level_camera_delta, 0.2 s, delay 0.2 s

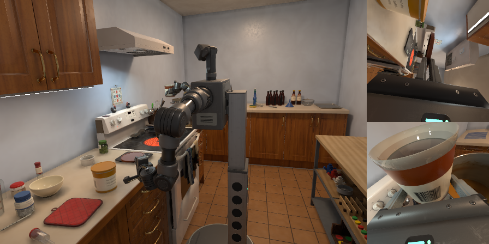R -141 220 2311, -39 37 84, 91 -1 42, 106. L -248 419 1009, -46 0 89, 0 -100 0, 8. Base. Camera 1495, -1 22 97, 100 4 0

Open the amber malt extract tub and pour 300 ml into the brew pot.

R566497558502522502490 L501500498500500500492 B500500500
